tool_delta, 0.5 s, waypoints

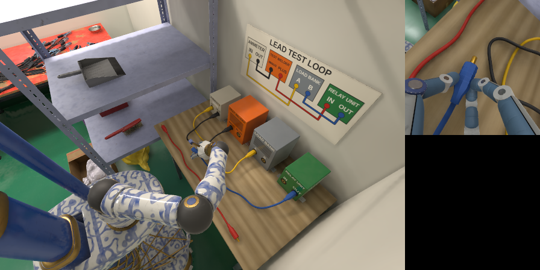R -61 850 546, -40 77 50, 77 -1 64, 10, tips 0 -30 145, 4 1 147, -5 1 147. Base. Camera 1708, -4 79 61, 100 5 0

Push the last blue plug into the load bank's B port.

R498502492499500501531t500533482i461478454m540478454 B500500500
